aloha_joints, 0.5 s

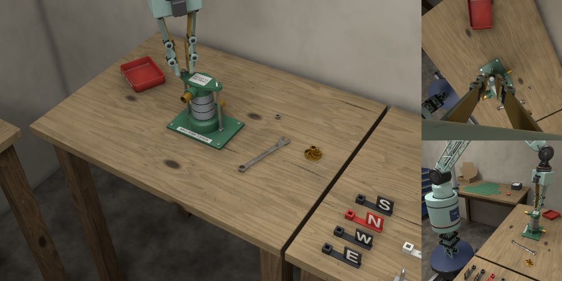R joints -4 39 92 0 49 133, 860 61 187, 0 0 -100, 78 -63 0, 22. Torso joints 145. Camera -50 -753 997, 58 48 -66, 58 -81 -8
[-0.074, 0.685, 1.597, 0.001, 0.857, 2.321, 0.13, 0.145]

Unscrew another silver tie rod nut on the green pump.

[-0.074, 0.685, 1.597, 0.000, 0.857, 2.322, 0.01, 0.145]
